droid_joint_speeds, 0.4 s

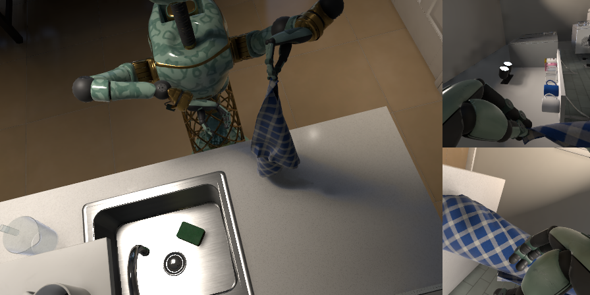R joints 142 38 71 136 60 29 -172, 350 27 1192, 84 22 -50, -26 97 0, 34, tips 12 16 104, 17 62 105, 3 63 105. L joints 142 24 131 14 -67 -88 -73, 418 171 1500, 76 -45 -47, 12 81 -58, 0, tips 11 -38 105, 19 -41 105, 3 -39 105. Torso joints 750. Camera 874 36 2182, -42 -1 -91, 21 97 -11

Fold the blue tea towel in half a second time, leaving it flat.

[0.00, 0.00, 0.00, 0.00, 0.00, 0.00, 0.00, 0.58, 0.000, 0.000, 0.000, 0.000, 0.000, 0.000, 0.000, 0.000, 0.000, 0.00, 0.00, 0.00, 0.01, 0.00, 0.00, 0.00, 1.00, 0.000, 0.000, 0.000, 0.000, 0.000, 0.000, 0.000, 0.000, 0.000, 0.000]
